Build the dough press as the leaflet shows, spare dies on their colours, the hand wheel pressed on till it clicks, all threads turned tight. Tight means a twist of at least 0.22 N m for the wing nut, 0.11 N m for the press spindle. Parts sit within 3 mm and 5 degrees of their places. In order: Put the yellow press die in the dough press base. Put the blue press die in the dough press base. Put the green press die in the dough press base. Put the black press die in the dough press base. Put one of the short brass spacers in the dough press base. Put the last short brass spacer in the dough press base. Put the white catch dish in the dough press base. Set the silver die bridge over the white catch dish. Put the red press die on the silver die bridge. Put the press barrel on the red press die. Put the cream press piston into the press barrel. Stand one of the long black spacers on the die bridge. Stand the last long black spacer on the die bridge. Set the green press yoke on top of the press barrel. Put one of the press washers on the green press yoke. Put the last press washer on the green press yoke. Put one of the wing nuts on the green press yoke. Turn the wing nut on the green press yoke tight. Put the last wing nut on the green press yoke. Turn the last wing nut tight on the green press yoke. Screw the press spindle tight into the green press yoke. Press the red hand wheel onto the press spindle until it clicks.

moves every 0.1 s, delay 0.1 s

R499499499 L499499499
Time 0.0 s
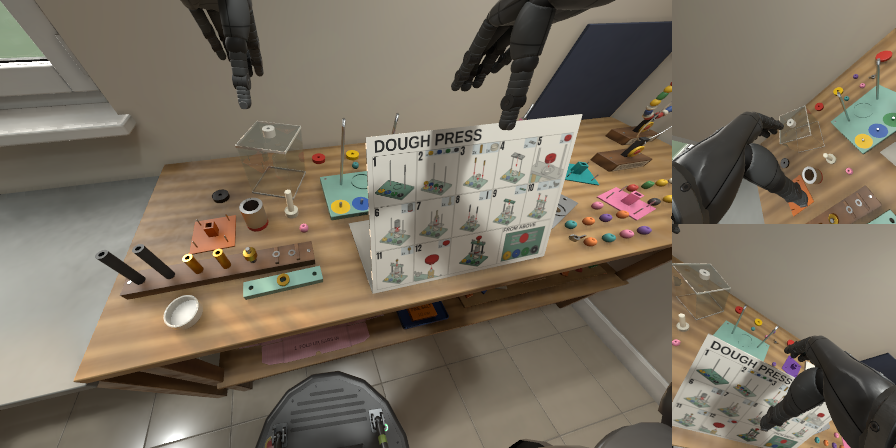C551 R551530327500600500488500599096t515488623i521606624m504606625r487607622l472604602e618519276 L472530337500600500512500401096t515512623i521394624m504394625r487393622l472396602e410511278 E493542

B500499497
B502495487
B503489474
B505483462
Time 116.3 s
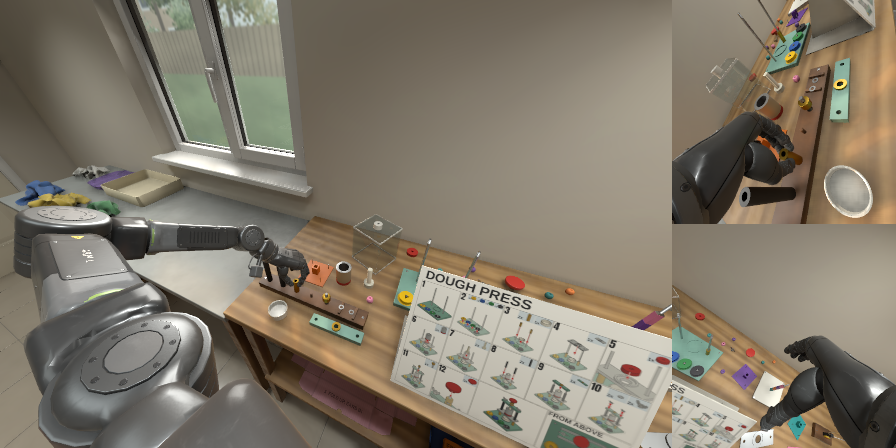C537 R631536311500600500542500591096t515488623i521606624m504606625r487607622l472604602e620527221 L469644365500600501404500473009t515466624i524443626m506441625r490460563l479461557e397557314 E540536

Lr500500497l500500498
L501492499l500500498
L501481499
L512472500m500505498r500499498l500499498
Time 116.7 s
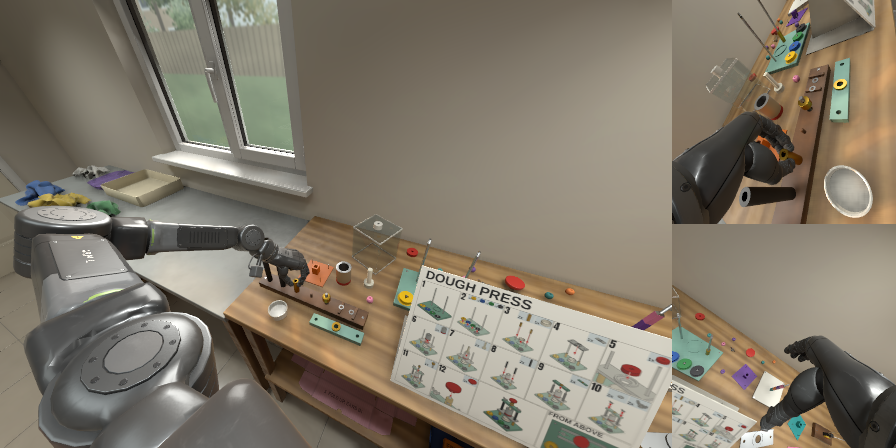C537 R631536311500600500542500591096t515488623i521606624m504606625r487607622l472604602e620527221 L469643365500600501404500473009t515467624i524444625m506441625r490460559l479460554e397557314 E540536

L530470502
L546472504500499500500t501487496m500506497r500499498
L554474505500497500500t501485495i498506498m500507497l500499499
L557475505500497500500t501484494i498507497m499508496r499499499
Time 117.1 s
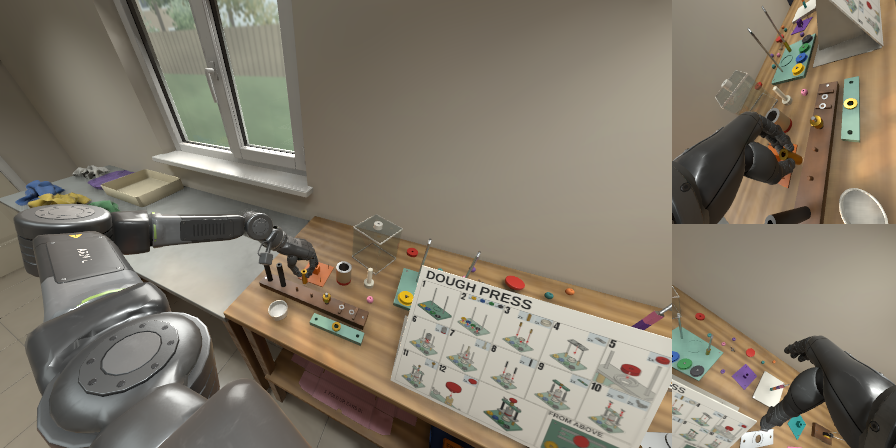C537 R631536311501600500542500591096t515488623i521606624m504606625r487607622l472604602e620527221 L479633366500600501404500472009t515467624i524444625m506441625r490459557l479459552e399557316 E540536

L557475504500497500500l500499499
L556474504500497500500r500499499e534501531
L555475504500497500500t501485495r500499499e537496530
L555475504500497500500
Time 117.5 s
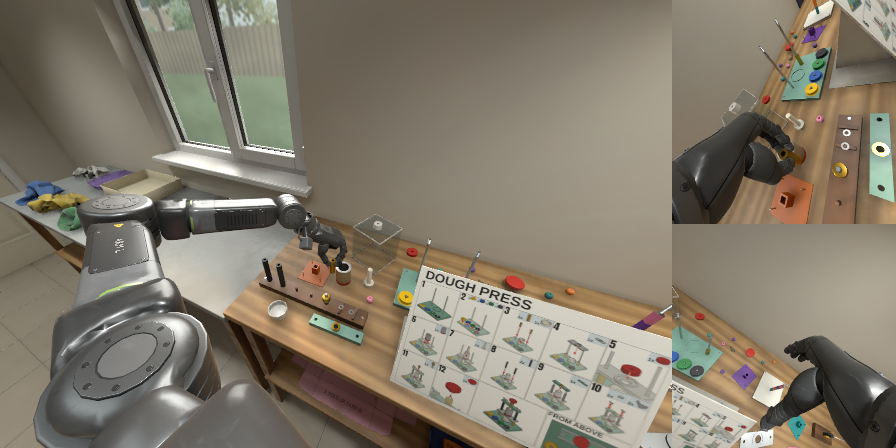C537 R631537311500600500542500591096t515488623i521606624m504606625r487607622l472604602e620527220 L502623368500600500405500468008t515466624i524444625m505441625r490458556l478458551e410559328 E540536

L555475504500497500500
L555474504501497500500
L554475504501497499500
L555475504
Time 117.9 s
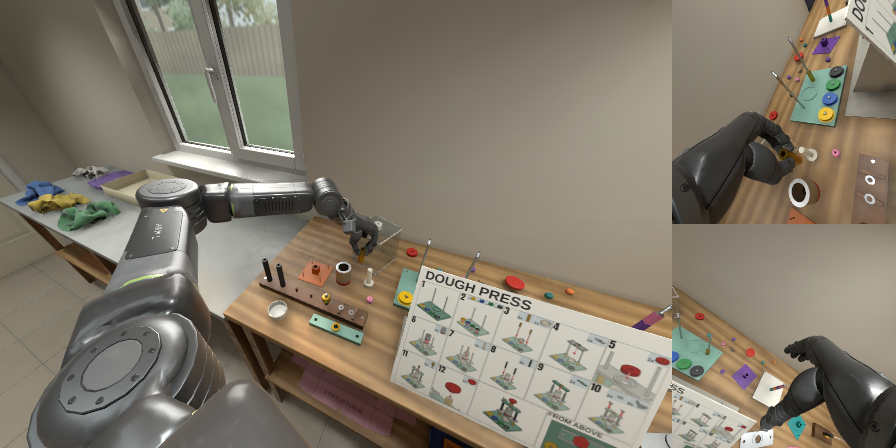C537 R631537311500600500542500591096t515488623i521606624m504606625r487607622l472604602e619527220 L524614370499600500407499464008t515466624i524444625m505441625r490457556l478458551e427557339 E540536

L555475504500498500500
L555474504500497500500
L556475504501497500500e555487509
L554475504501497500500e554486504
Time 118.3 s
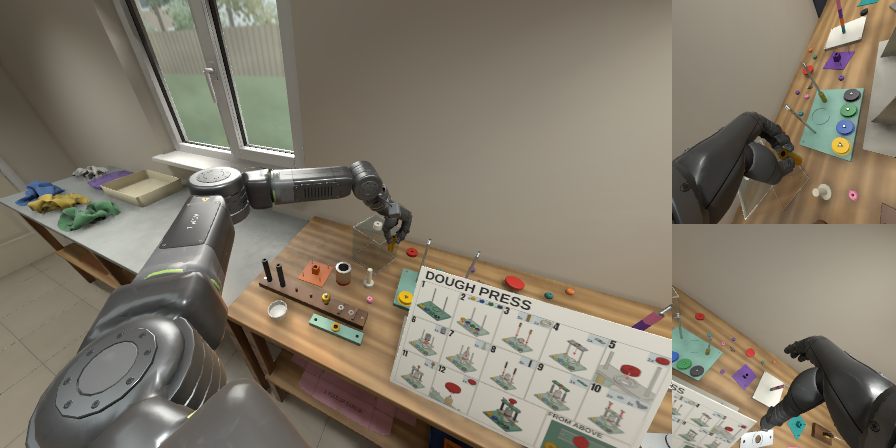C537 R631537311501600500542500591096t515488623i521606624m504606625r487607622l472604602e619527220 L543606372500600500408499462008t515466624i524444625m505441625r490457556l478458551e448554345 E540536

L553475504501497500500e556488501
L544482503e548493498
L531491502501498499500e533495497
L517498501e519500498
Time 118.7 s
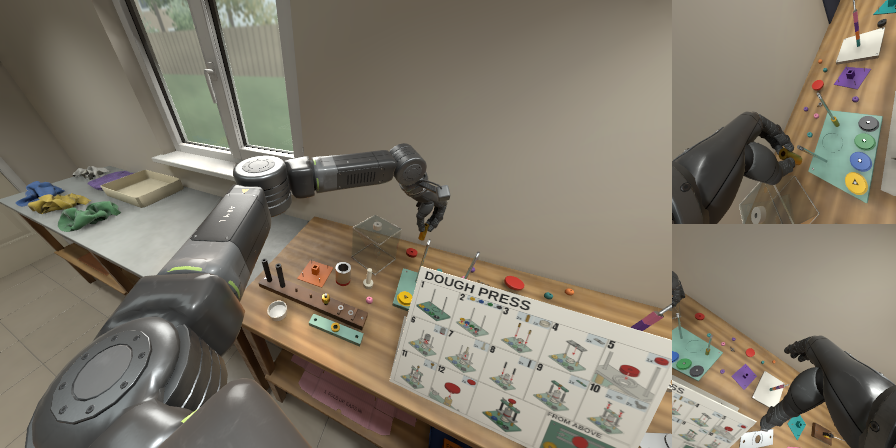C537 R631537311500600500542500591096t515488623i521606624m504606625r487607622l472604602e619527220 L567596375499600500409499458008t515466624i524444625m505441625r490457556l478458551e468550346 E540536

L506498500e508501499
hold
hold
hold
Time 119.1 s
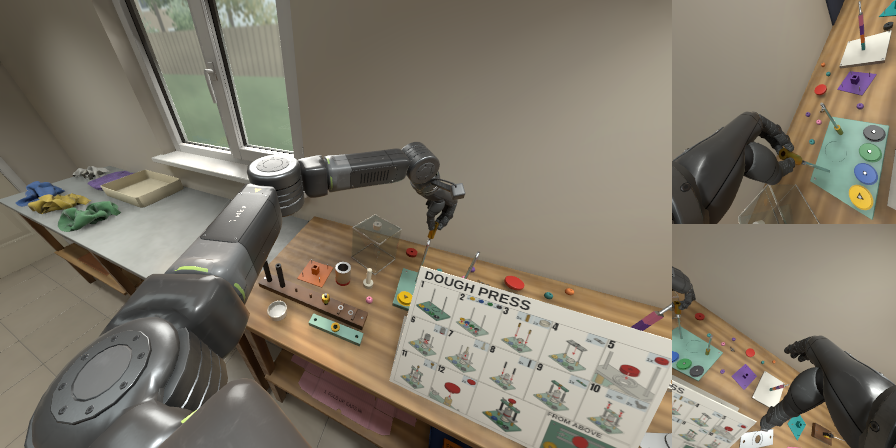C537 R631537311500600500542500591096t515488623i521606624m504606625r487607622l472604602e619527220 L572596375500600501410500457008t515466624i524444625m505441625r490457556l478458551e473550345 E540536

Lt500486495i498508497
hold
hold
L498499499
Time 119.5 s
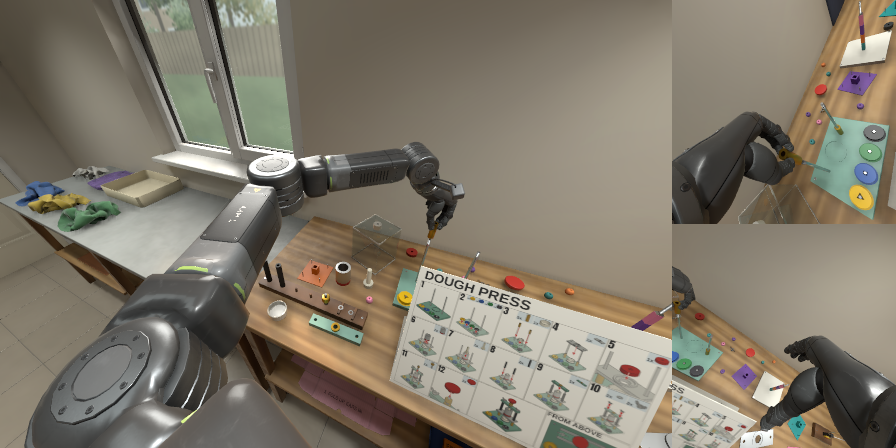C537 R631537311500600500542500591096t515488623i521606624m504606625r487607622l472604602e619527220 L571596375500600501410500457008t515466624i524444625m505441625r490457556l478458551e473550345 E540536

hold
hold
hold
hold
L499499498499500498500
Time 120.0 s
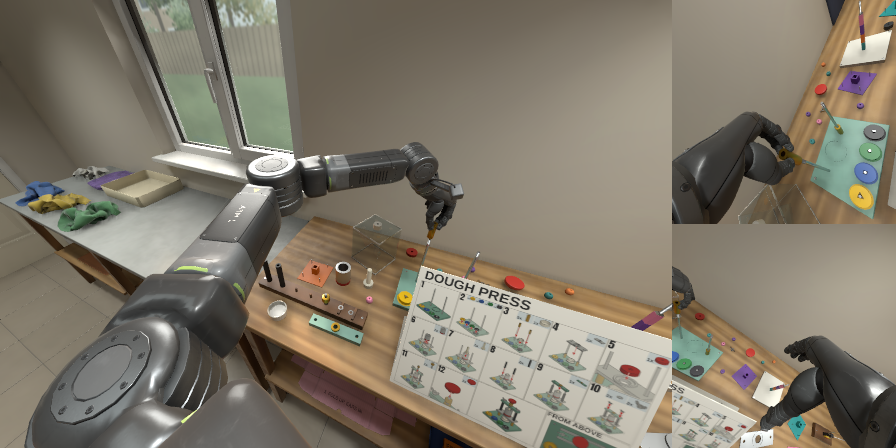C537 R631537311500600500542500591096t515488623i521606624m504606625r487607622l472604602e619527220 L571596375500600501410500457008t515466624i524444625m505441625r490457556l478458551e473550346 E540536

L498499498499500496500
L497500498
L498501498
L499503499
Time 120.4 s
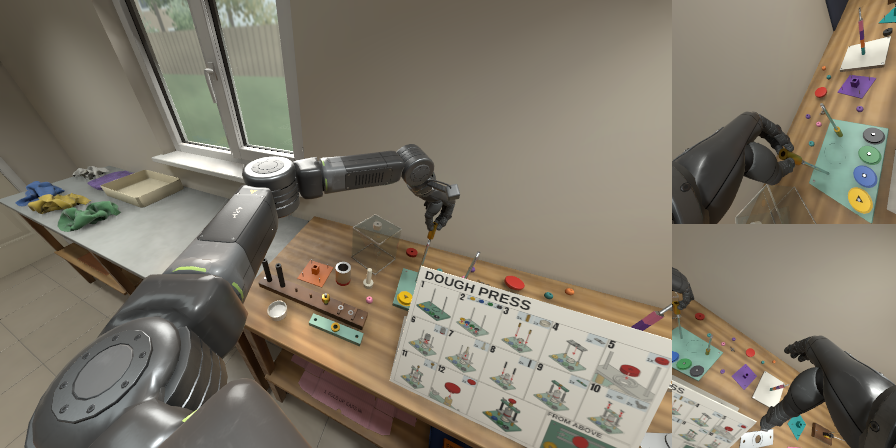C537 R631537311500600500542500591096t515488623i521606624m504606625r487607622l472604602e619527220 L571596375503600500410503457008t515466624i524444625m505441625r490457556l478458551e471551346 E540536

L500505499
L500505499
L499505499
L499504499
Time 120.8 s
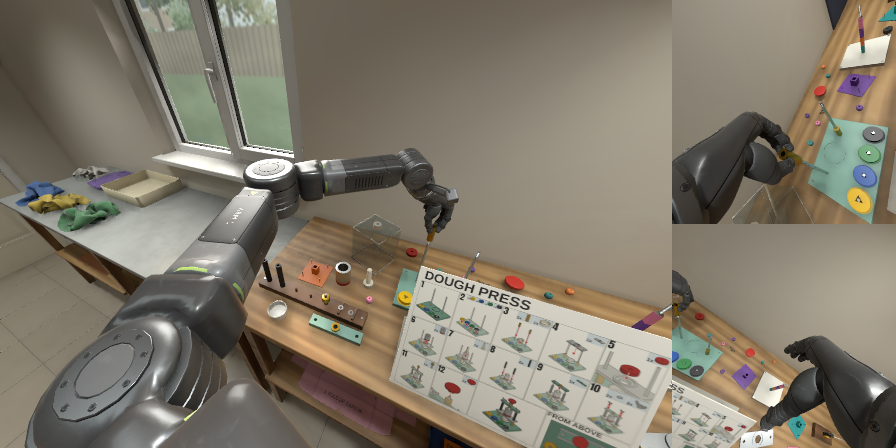C537 R631537311500600500542500591096t515488623i521606624m504606625r487607622l472604602e619527220 L571598375503600500410503457008t515466624i524444625m505441625r490457556l478458551e471552346 E540536

L499504499
L499504499
L499505499
L499505499
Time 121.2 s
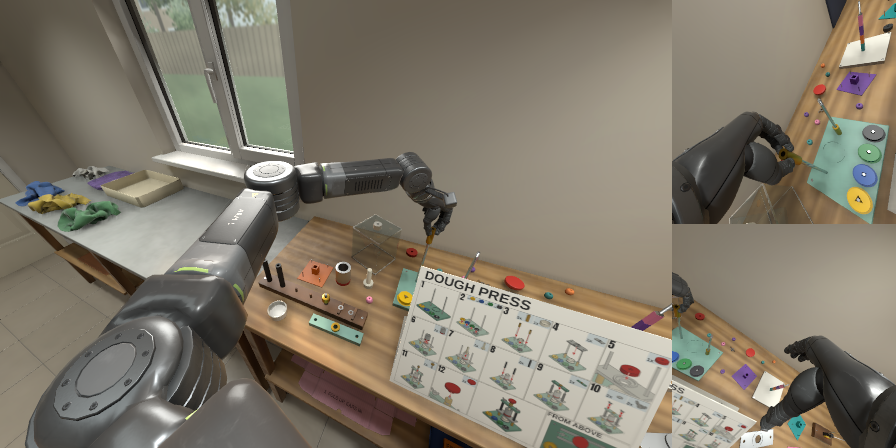C537 R631537311500600500542500591096t515488623i521606624m504606625r487607622l472604602e619527220 L571601375503600500410503457008t515466624i524444625m505441625r490457556l478458551e471553346 E540536

L500504499
L500502499
hold
hold
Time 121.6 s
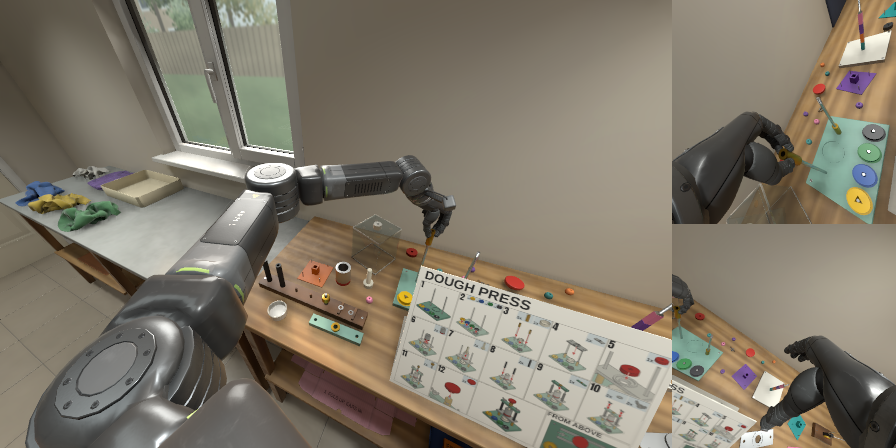C537 R631537311500600500542500591096t515488623i521606624m504606625r487607622l472604602e619527220 L571602375504600500410503457008t515466624i524444625m505442625r490457556l478458551e471554346 E540536

hold
L499499499
L499497499
hold
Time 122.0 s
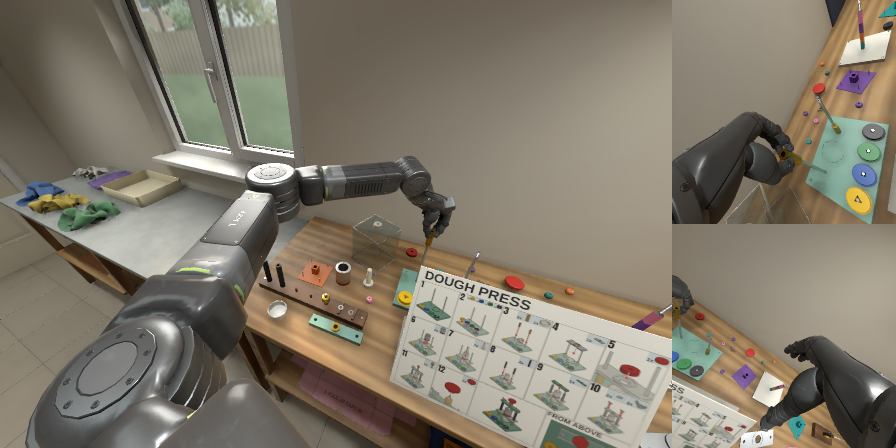C537 R631537311500600500542500591096t515488623i521606624m504606625r487607622l472604602e619527220 L571603375503600500410503457008t515466624i524444625m505442625r490457556l478458551e471554346 E540536

L499496499499500499500t499486495m501507497
hold
hold
L500500499
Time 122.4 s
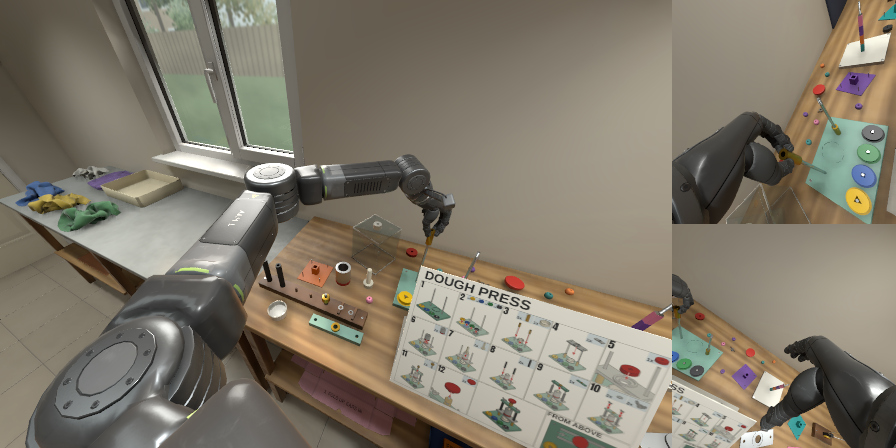C537 R631537311500600500542500591096t515488623i521606624m504606625r487607622l472604602e619527220 L571602375504600499410503457009t514466624i524444625m506441625r490457556l478458551e470554346 E540536

L500502498
L500502498
L499502499t502485495
hold
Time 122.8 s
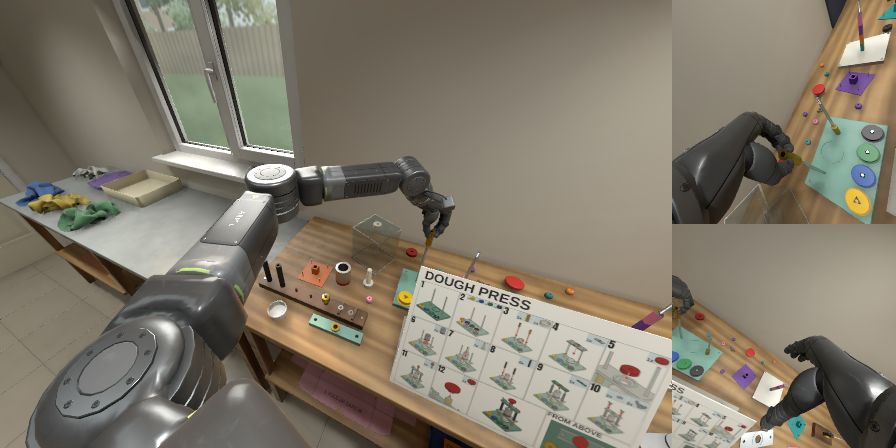C537 R631537311500600500542500591096t515488623i521606624m504606625r487607622l472604602e619527220 L571603375504600499410503457009t513466624i523445625m507441625r490457556l478458551e471554346 E540536

hold
hold
L499503499497500499500
L499507500494500497500
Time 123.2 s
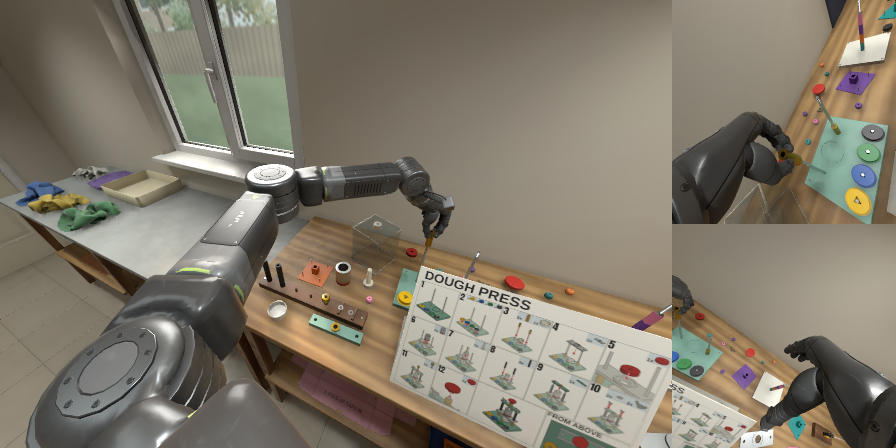C537 R631537311500600500542500591096t515488623i521606624m504606625r487607622l472604602e619527220 L571603375504600499410503457009t513466624i523445625m507441625r490457556l478458551e471554346 E540536

L498511501491501495500
L498511501490501494500
L498512501489500495500t503485495m499509496
L499512501489500495500
